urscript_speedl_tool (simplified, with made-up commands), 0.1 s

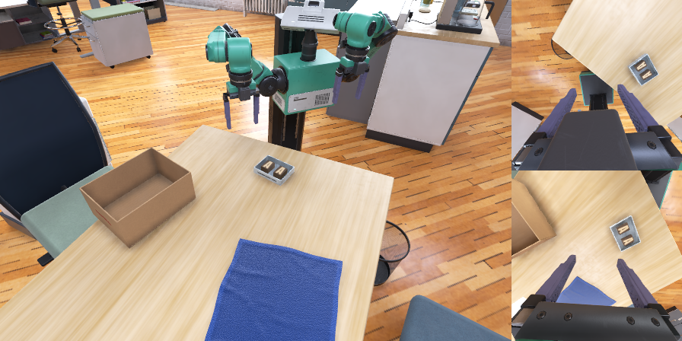R -45 530 829, 0 100 0, 94 0 33, 80. L 309 498 932, 0 100 0, -94 0 -34, 80. Camera 1551, 0 67 75, 100 0 0

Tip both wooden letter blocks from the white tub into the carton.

right: speedl(in_tool([0.003, -0.007, 0.082, 0.00, 0.00, 0.00]), a=5)
right: rq_move(0)
left: speedl(in_tool([-0.005, -0.008, 0.088, 0.00, 0.00, 0.00]), a=5)
left: rq_move(0)
